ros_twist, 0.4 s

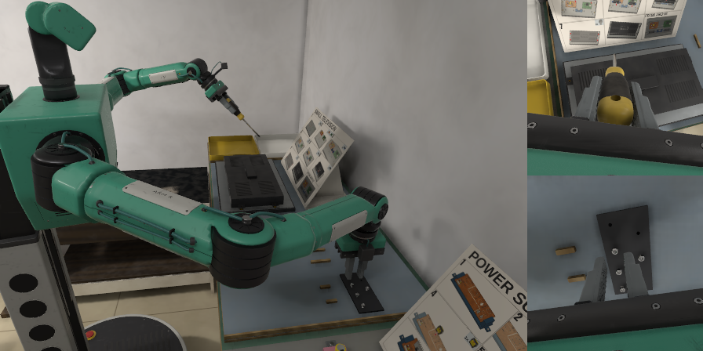R 701 -398 63, 0 1 -100, 98 -18 0, 22. L 588 358 300, 62 -35 -70, -51 -86 -1, 33. Base. Camera 230 -962 684, 31 84 -45, 94 -34 3

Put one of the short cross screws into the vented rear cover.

right_twist: {linear: {x: 0.000, y: -0.001, z: -0.012}, angular: {x: 0.00, y: 0.00, z: 0.00}}
right_gripper: {position: 0.022}
left_twist: {linear: {x: 0.000, y: 0.000, z: 0.000}, angular: {x: 0.00, y: 0.00, z: 0.00}}
left_gripper: {position: 0.000}
cmd_vel: {linear: {x: 0.000, y: 0.000}, angular: {z: 0.000}}
